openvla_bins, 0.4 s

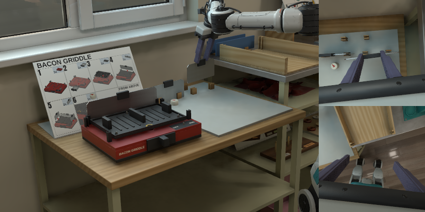R 643 -469 1997, 4 94 33, 98 -10 18, 128. L 189 -213 2184, -19 81 55, 74 -25 62, 49. Base. Camera 698, -4 -94 -33

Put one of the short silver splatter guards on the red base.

128 128 128 128 128 128 255 103 125 56 125 69 108 78 128 128 128
